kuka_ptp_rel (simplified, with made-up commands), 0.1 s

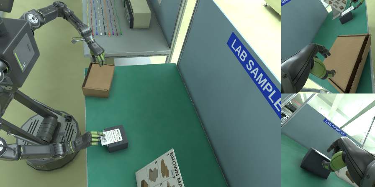R joints 39 64 -83 86 -104 -50 172, 543 -304 83, 82 34 -46, 42 18 89, 20, tips 15 22 124, 15 71 125, 6 43 74, -10 40 66, -21 39 60. L joints 42 75 -54 124 68 -40 9, 432 223 142, 16 -13 -98, -75 63 -20, 52, tips 15 -13 124, 24 -80 125, 6 -80 125, -10 -41 66, -21 -39 59. Torso joints 435. Base. Camera 692 -822 1117, 4 64 -77, 99 6 10

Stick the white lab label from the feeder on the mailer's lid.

R: GRIP(15.1)
R: SET_thumb({thumb_x -0.9, thumb_y 2.3, thumb_z 0.5})
R: SET_index({index_x 0.1, index_y -2.2, index_z 0.0})
L: GRIP(52.0)
